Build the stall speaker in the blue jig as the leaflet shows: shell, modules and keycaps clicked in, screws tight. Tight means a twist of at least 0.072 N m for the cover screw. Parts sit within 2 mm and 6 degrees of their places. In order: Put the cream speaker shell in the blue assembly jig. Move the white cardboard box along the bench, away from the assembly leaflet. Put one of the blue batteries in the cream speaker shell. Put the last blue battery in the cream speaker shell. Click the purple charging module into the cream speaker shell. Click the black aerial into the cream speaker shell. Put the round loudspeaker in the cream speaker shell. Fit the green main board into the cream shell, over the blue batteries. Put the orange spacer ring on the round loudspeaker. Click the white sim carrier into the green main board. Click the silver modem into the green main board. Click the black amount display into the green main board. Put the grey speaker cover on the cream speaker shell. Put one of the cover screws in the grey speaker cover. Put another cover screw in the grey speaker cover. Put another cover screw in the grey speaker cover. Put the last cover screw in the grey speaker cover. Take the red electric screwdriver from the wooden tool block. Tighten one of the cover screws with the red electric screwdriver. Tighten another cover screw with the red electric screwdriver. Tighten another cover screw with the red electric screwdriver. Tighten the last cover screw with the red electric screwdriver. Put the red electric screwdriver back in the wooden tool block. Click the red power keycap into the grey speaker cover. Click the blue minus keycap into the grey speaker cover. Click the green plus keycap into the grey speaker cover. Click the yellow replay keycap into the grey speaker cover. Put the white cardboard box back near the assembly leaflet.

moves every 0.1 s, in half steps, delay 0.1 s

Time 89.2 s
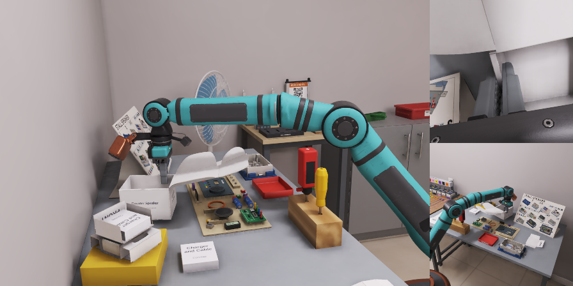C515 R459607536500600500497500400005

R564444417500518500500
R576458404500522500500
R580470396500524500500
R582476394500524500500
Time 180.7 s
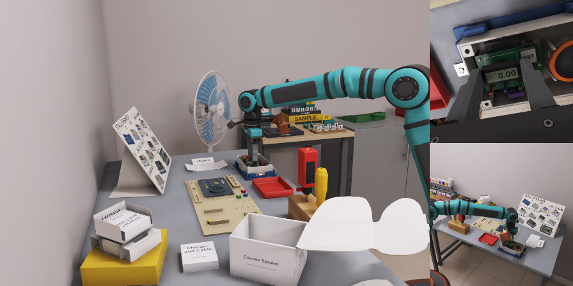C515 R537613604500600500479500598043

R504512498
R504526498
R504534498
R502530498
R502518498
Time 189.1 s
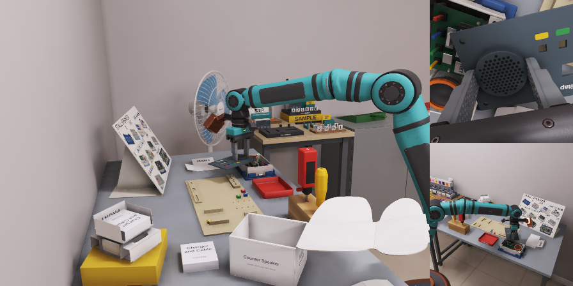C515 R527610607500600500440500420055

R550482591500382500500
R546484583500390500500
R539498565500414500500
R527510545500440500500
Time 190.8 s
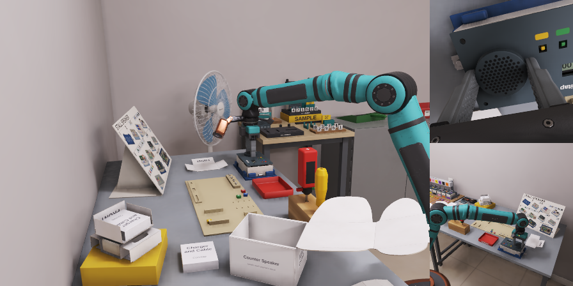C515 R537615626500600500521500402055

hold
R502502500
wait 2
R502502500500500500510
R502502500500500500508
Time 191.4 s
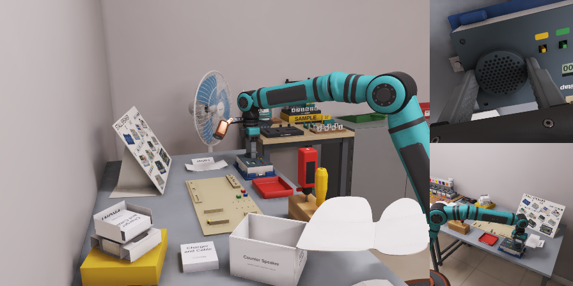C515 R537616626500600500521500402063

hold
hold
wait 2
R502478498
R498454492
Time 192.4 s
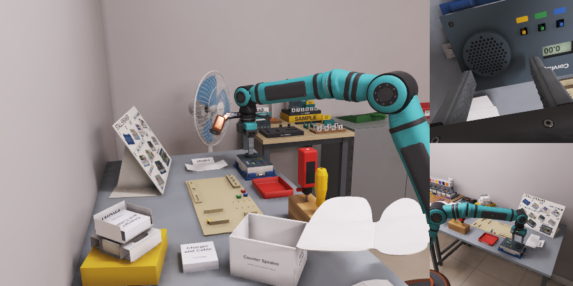C515 R533610620500600500521500402063

R407516366
R413522370500502500462
R432528397
R454532429
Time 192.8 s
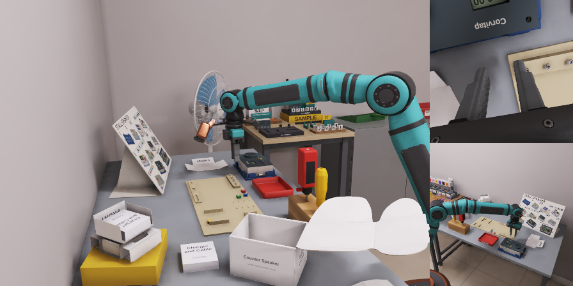C515 R518613599501600501521500402021

R475524461
R490514482498500502500
hold
hold
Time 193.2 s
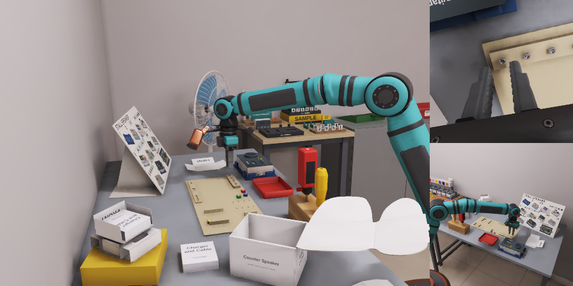C515 R514617593500600500520500402021

hold
hold
R500514498
R500530498
R500542498
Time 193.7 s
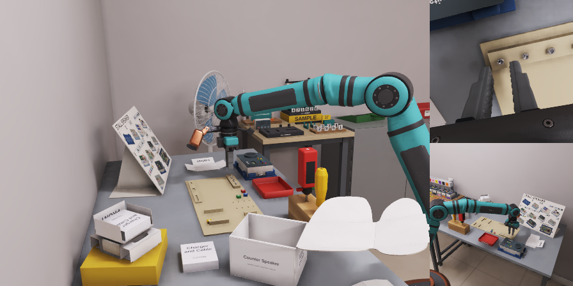C515 R514618592500600500520500402021

R502542500
R502530500
hold
hold
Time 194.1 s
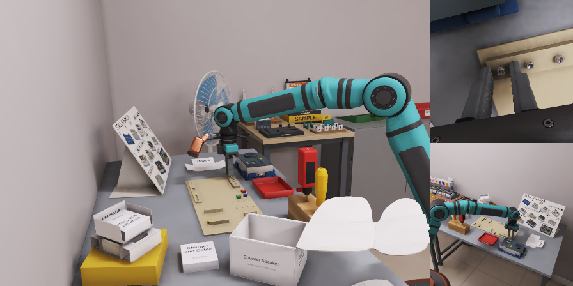C515 R514625592500600500520500402021

R502498498500500500480
hold
hold
hold
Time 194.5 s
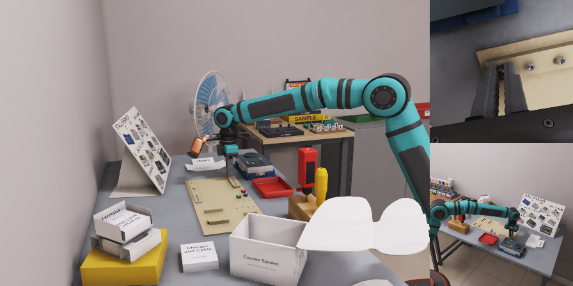C515 R514625592500600500520500402008

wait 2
R502472498
R508446500
R536418505
R572408510
R616428516
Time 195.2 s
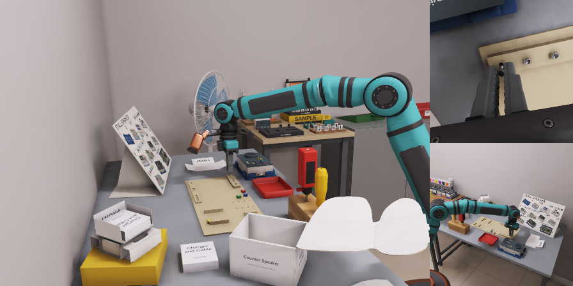C515 R515619593500600500520500402008

R646456521
R660484521
R658496521
R634500517
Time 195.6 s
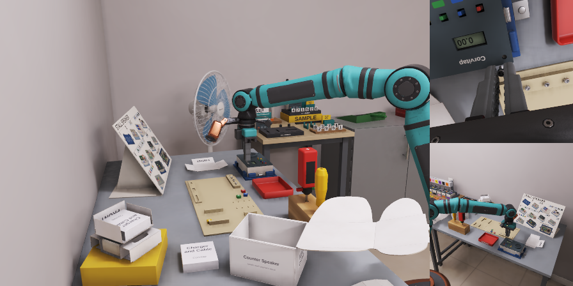C515 R537610596500600499520500402008

R602500512
R564500507
hold
R514498500
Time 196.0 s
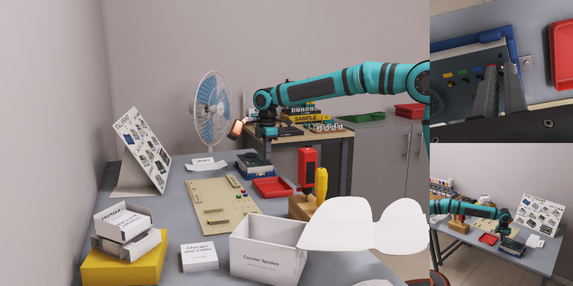C515 R552611598500600500520500402008

hold
hold
R502508498
R502518498
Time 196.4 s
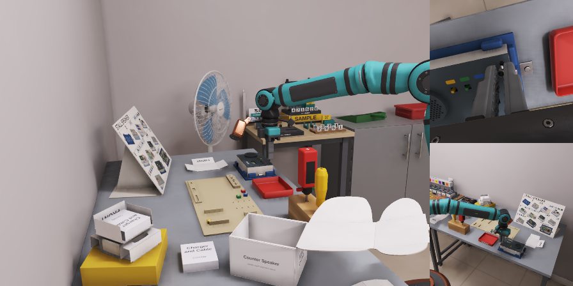C515 R554611599500600500520500402008

R502526498
R502524498
R504518498502500500500
hold
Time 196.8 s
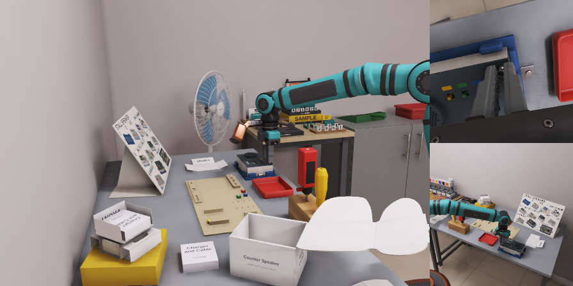C515 R554615599500600500520500402008

hold
hold
R504498498500500500510
R504498498500500500506
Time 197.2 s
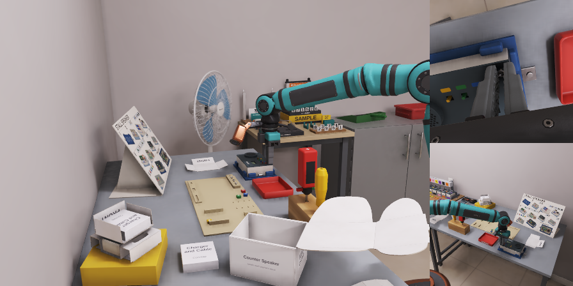C515 R553616599500600500520500402008

hold
hold
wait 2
R496476498
R484460494
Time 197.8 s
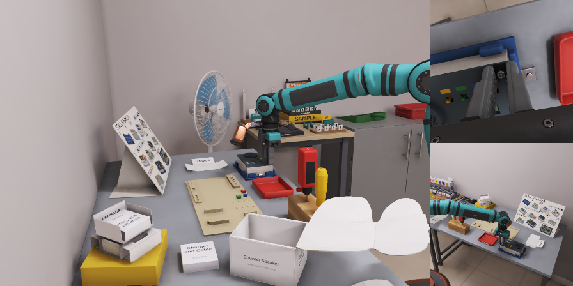C515 R554616599500600500520500402014

R450460481
R415478466
R381502455
R363518449500500500503
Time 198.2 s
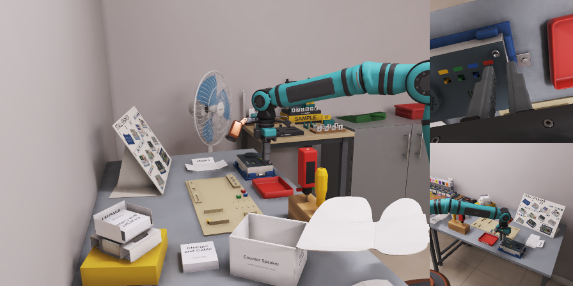C515 R545611596500600500520500402014

R363524449
R371524451500500502503
R393520460
R419514468
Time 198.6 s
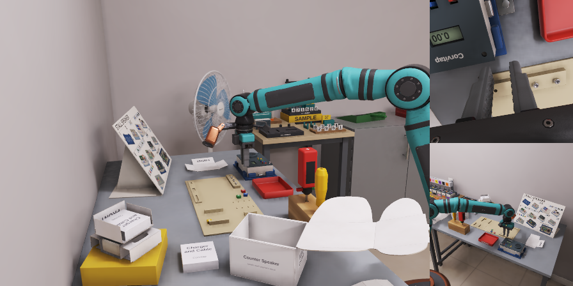C515 R524615588500600501520500402020

R452506479
R476502489
hold
hold
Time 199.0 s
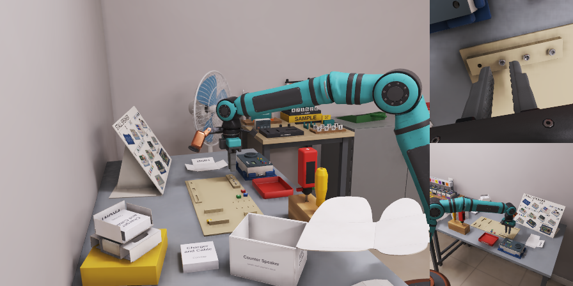C515 R516616585500600500520500402020

hold
hold
R502514498
R502530498
R502544498
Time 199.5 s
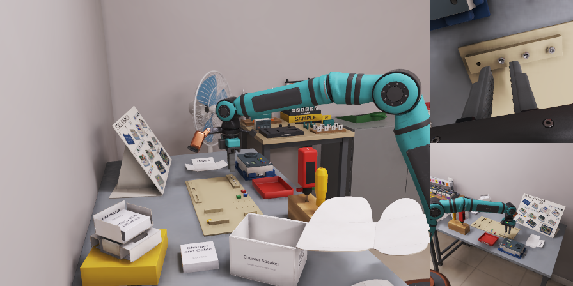C515 R515617585500600500520500402020

R502544498
R502530498
hold
hold
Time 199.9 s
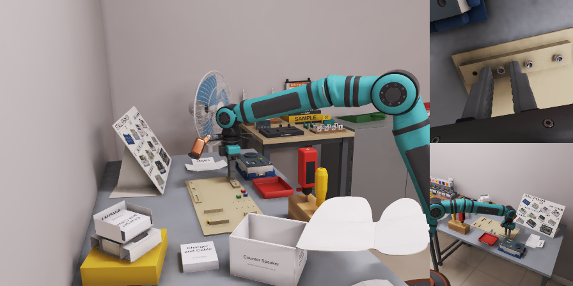C515 R515624585500600500520500402020

R502498500500500500480
R502498500
hold
hold
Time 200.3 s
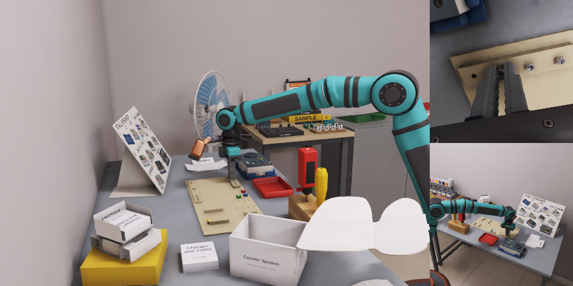C515 R515625585500600500520500402008

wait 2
R504476498
R508452502
R528424513
R551410525
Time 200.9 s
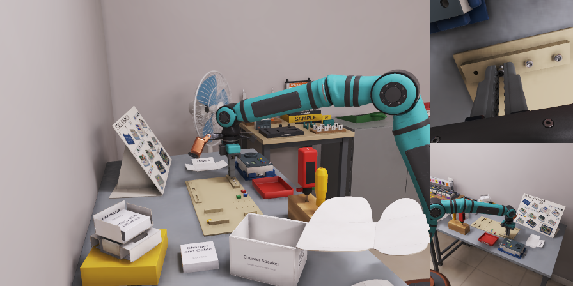C515 R516619585500600500520500402008

R579418540
R595438548
R585472544
R563496533
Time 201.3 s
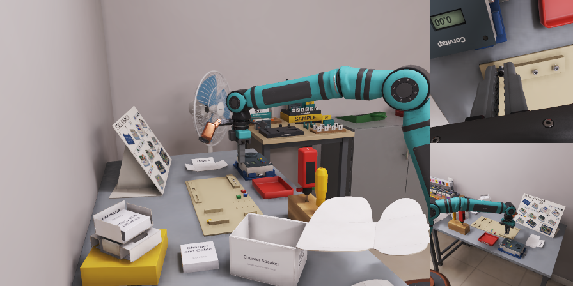C515 R527610591499600500520500402008

R536508517
hold
R508500500
hold
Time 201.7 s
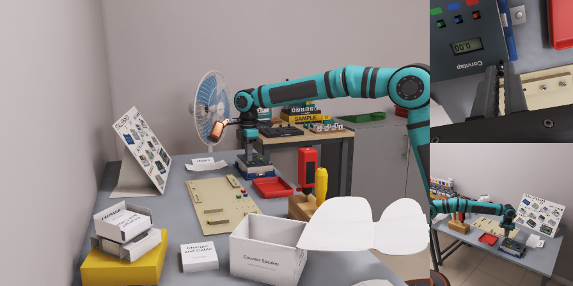C515 R533611594500600500520500402008

hold
hold
R502510500
R502520500
R502528500
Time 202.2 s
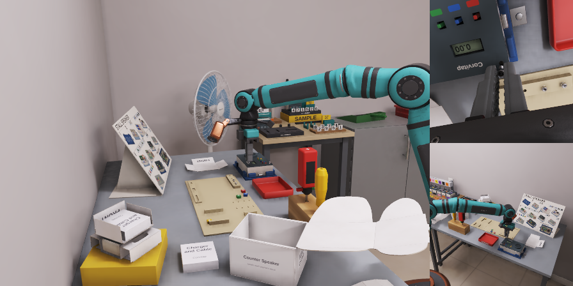C515 R533612594500600500520500402008

R502526500
R502518498500502500500
hold
hold
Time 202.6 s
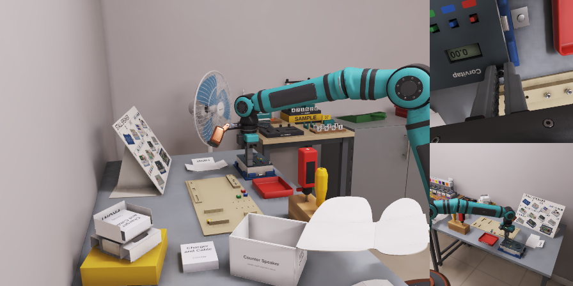C515 R533615594500600500520500402008

R504500498500500500500
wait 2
R504500498500500500510
R504500498500500500506
hold
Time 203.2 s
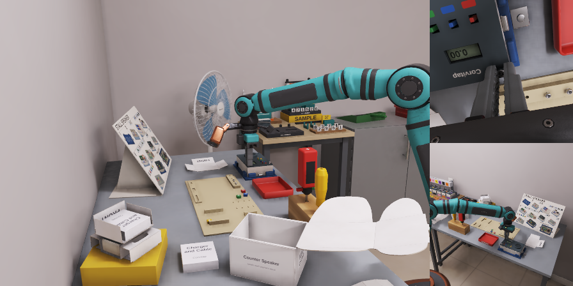C515 R533616594500600500520500402018

R502496500
hold
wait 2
R500474496500498500500
R494454490500492500500
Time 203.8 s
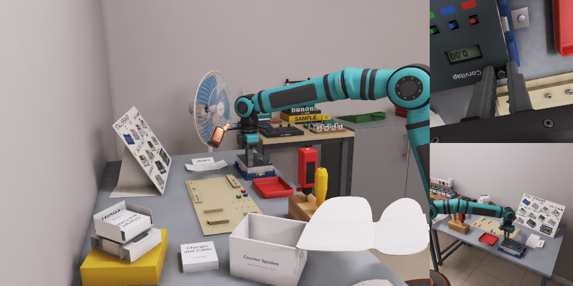C515 R533616595500600500520500402014

R471446465500472500500
R445460439500448500500
R426492416500430500500
R420522410500424500506
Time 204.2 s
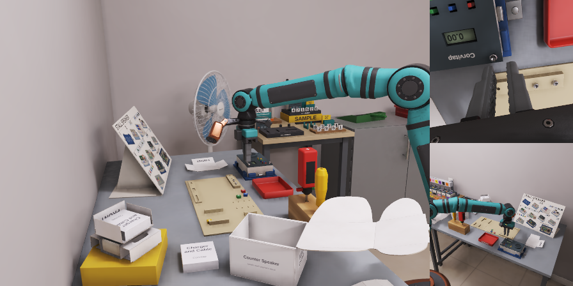C515 R528609589500600500536500407014

R436540425500438500500
R455544447500456500500
R477532471
hold
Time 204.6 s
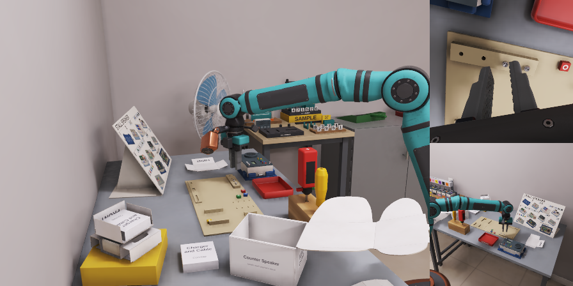C515 R518614578500600501563500422020

hold
hold
R502498498
hold
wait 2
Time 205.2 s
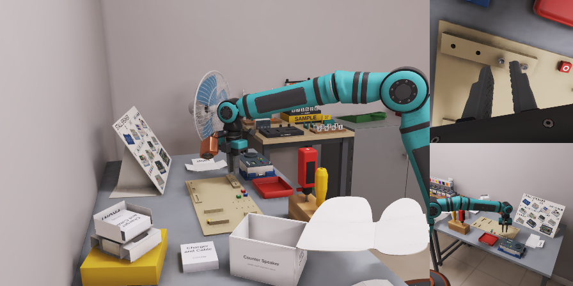C515 R517617577500600500566500425020

R502514498
R502530498498498500500
R502542498
R502542498
R504530498
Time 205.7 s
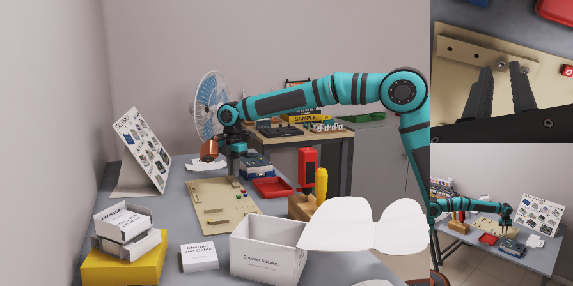C515 R517620577500600500566500425020

hold
hold
R502500500500500500480
hold
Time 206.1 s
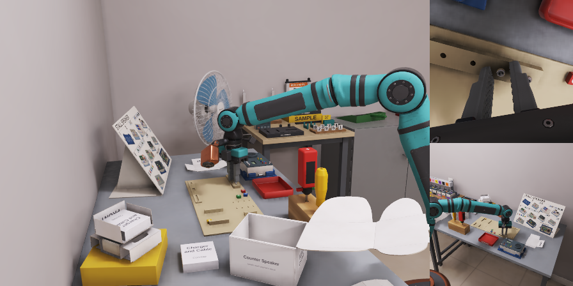C515 R517625577500600499567499425020

hold
hold
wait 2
R502472500
R504446506
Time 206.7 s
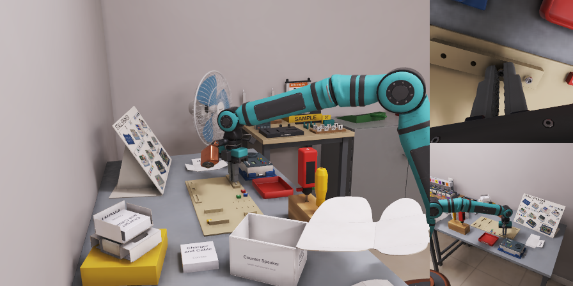C515 R517625577500600499567499425008

R507416532
R515408568
R522430612
R527460645
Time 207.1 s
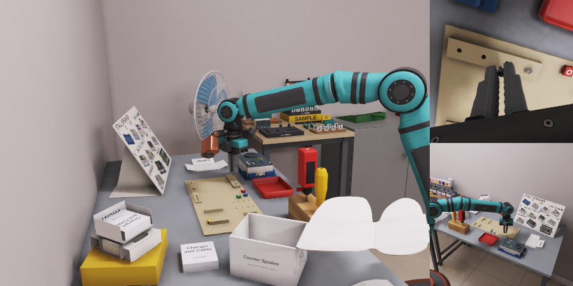C515 R518613583500600499567499425008

R528484665
R530494671
R530498669
R531500659
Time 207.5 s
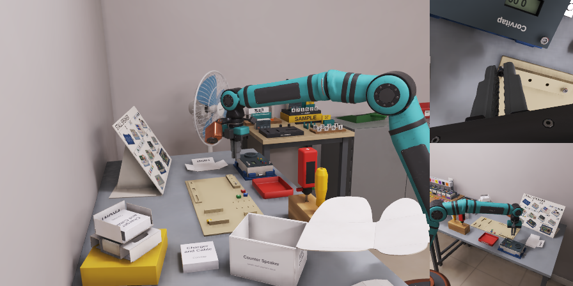C515 R522610608500600499567499425008

R525500633
R520500600
R513498560
hold
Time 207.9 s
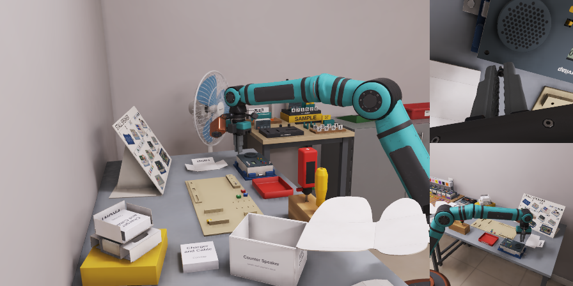C515 R525611629500600499567499425008

R504496510
hold
hold
hold
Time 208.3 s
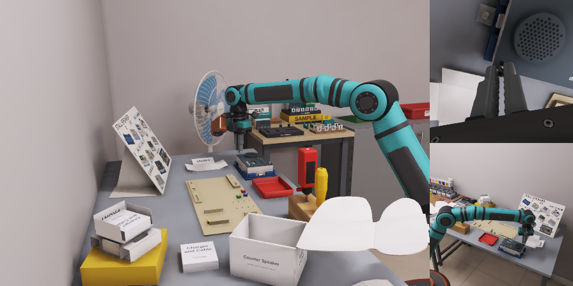C515 R525611631500600499567499425008

R502508498502500502500
R502520498
R502526498
R502526498
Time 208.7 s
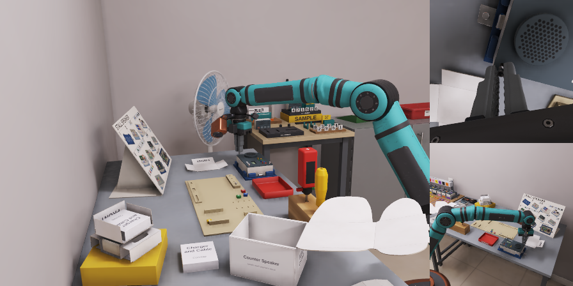C515 R525613631500600500567500425008

R502516498
hold
hold
hold
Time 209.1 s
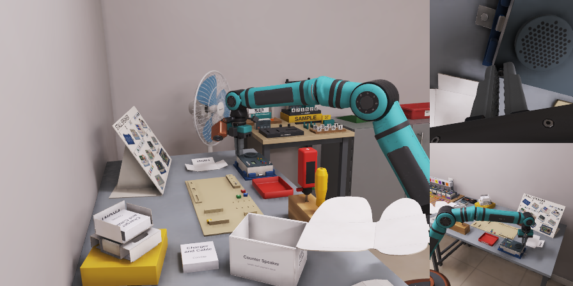C515 R525615631500600500567500425008

R502500498500500500510
R502500498500500500506
hold
hold
hold
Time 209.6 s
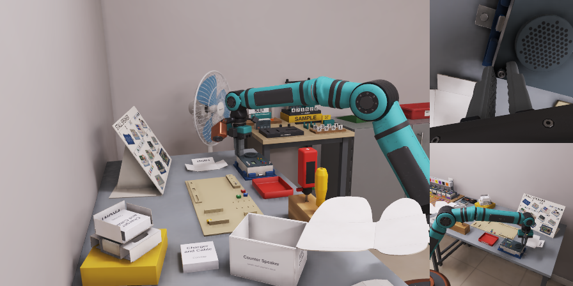C515 R525616631500600500567500425014

hold
R502474500
R502454494500504500500
R499446464500514500500
R494454426500526500500
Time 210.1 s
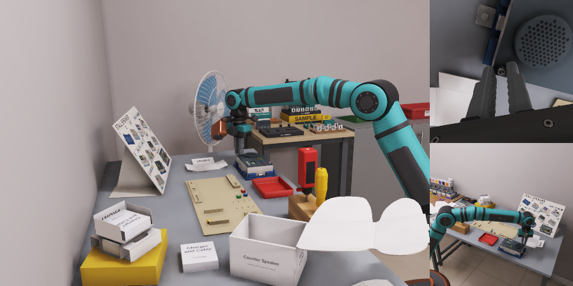C515 R525612631500600500566500425014

R488476386500540500500
R487496362500550500500
R485514348500554500500
R485522342500556502503
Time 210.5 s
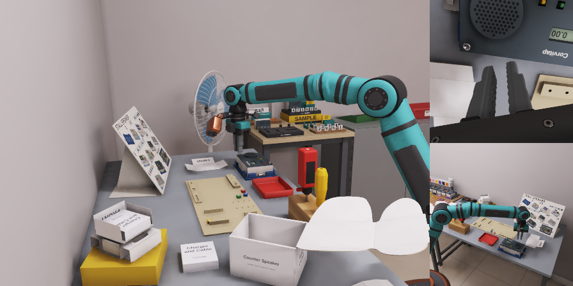C515 R523609614500600500548500412014

R483524340500558502500
R483524340500558502500
R485522346500556500500
R485520358500550500503
